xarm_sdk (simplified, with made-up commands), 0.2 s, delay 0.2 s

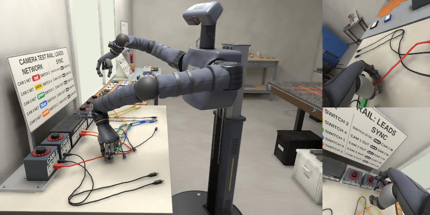R 495 -360 298, 4 5 -100, 82 -58 0, 34, tips 15 23 124, 24 71 125, 6 71 125, -10 40 66, -21 39 60. L 555 76 21, 6 2 -100, 36 -93 0, 21, tips 15 -29 124, 23 -65 126, 6 -65 125, -10 -40 66, -22 -39 60. Base. Camera 628 1017 544, -31 -90 -31, -95 32 1
right.set_servo_cartesian([495.3, -360.2, 298.5, 179.8, -4.0, 54.6])
right.set_gripper_position(298)
right.move_thumb(14.9, 22.5, 124.2)
right.move_index(23.7, 71.2, 125.2)
right.move_middle(6.3, 71.1, 125.4)
right.move_ring(-9.8, 40.0, 66.0)
right.move_little(-21.1, 38.8, 59.8)
left.set_servo_cartesian([555.0, 76.2, 20.7, 179.8, -3.9, 21.2])
left.set_gripper_position(182)
left.move_thumb(15.0, -29.4, 124.3)
left.move_index(23.5, -64.9, 125.6)
left.move_middle(6.0, -64.9, 125.3)
left.move_ring(-10.0, -39.9, 65.9)
left.move_little(-21.6, -39.3, 59.8)
base.move(0.0, 0.0, 0.0)

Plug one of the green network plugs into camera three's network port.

right.set_servo_cartesian([494.8, -361.1, 298.1, 179.8, -4.0, 54.7])
right.move_thumb(15.0, 22.6, 124.2)
right.move_index(24.0, 71.9, 125.2)
right.move_middle(5.7, 71.2, 125.3)
right.move_ring(-9.8, 40.0, 65.7)
right.move_little(-20.9, 38.7, 59.8)
left.set_servo_cartesian([554.4, 76.2, 18.4, 179.8, -4.0, 21.2])
left.set_gripper_position(184)
left.move_thumb(15.1, -29.2, 124.4)
left.move_index(23.6, -65.2, 125.6)
left.move_middle(6.0, -65.1, 125.4)
left.move_ring(-10.0, -39.9, 66.0)
left.move_little(-21.4, -39.3, 59.9)
base.move(0.1, 0.0, 0.0)
